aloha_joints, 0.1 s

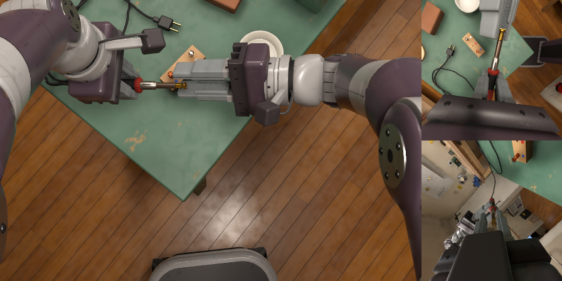R joints 3 67 22 70 -88 -74 146, 537 0 157, 18 95 -25, -59 -10 -80, 24. L joints -6 53 14 72 20 43 71, 543 86 145, -3 -23 -97, -98 17 -1, 19. Torso joints 878. Camera 339 -13 824, 16 -2 -99, -11 -99 0
[-0.106, 0.927, 0.243, 1.260, 0.345, 0.746, 1.243, 0.20, 0.053, 1.164, 0.378, 1.229, -1.541, -1.293, 2.551, 0.25, 0.878]

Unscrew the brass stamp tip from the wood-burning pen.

[-0.106, 0.926, 0.243, 1.261, 0.345, 0.746, 1.243, 0.00, 0.060, 1.157, 0.374, 1.245, -1.545, -1.290, 2.610, 0.25, 0.878]
